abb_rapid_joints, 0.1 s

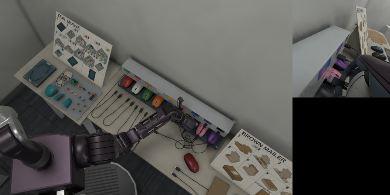R joints 14 6 66 98 -36 -74 73, 241 -587 136, 29 -29 -91, -71 -71 0, 5, tips 15 26 90, 15 50 92, 5 36 54, -8 34 49, -16 30 49. Torso joints 798. Base. Camera -133 -266 1293, 43 -9 -90, -17 -99 2
MoveAbsJ [14.0,6.2,66.0,98.1,-36.2,-74.0,73.1], vmax, fine, tool0;
g_MoveTo 4.9;
Set_thumb [15.3,25.8,90.1];
Set_index [15.1,50.1,91.6];
Set_middle [5.2,36.3,53.8];
Set_ring [-8.0,33.6,49.4];
Set_little [-16.0,30.0,48.7];
Set_torso [797.7];
Set_base [0.0,0.0,0.0];

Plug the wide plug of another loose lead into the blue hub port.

MoveAbsJ [14.2,6.1,66.2,98.0,-36.4,-73.6,72.9], vmax, fine, tool0;
g_MoveTo 0.0;
Set_thumb [15.5,35.7,85.9];
Set_index [17.1,40.0,85.5];
Set_middle [5.2,36.3,53.7];
Set_ring [-8.2,33.6,49.0];
Set_little [-15.5,29.8,48.4];
